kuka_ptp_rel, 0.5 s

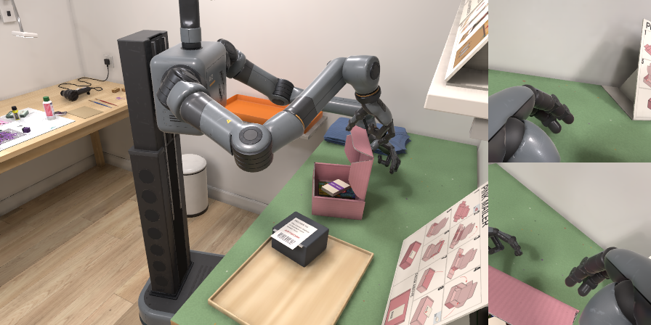R joints 59 48 -38 104 69 -89 62, 605 -83 297, -28 29 -92, 96 5 -28, 82, tips 17 -3 123, 28 96 125, 6 96 124, -13 40 66. L joints 45 30 -26 52 103 -57 -6, 697 119 86, -24 -78 -57, -95 30 0, 83, tips 17 3 123, 28 -96 125, 6 -97 124, -13 -40 67. Torso joints 676. Base. Camera 461 -1123 741, -18 86 -49, 98 21 1

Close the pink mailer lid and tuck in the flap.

R: PTP_REL {A1 22.61, A2 -24.86, A3 -14.26, A4 -31.29, A5 1.34, A6 -12.51, A7 -5.79}
R: GRIP(81.8)
L: PTP_REL {A1 1.35, A2 -6.33, A3 -1.78, A4 -3.64, A5 -2.77, A6 4.04, A7 -0.64}
L: GRIP(83.6)
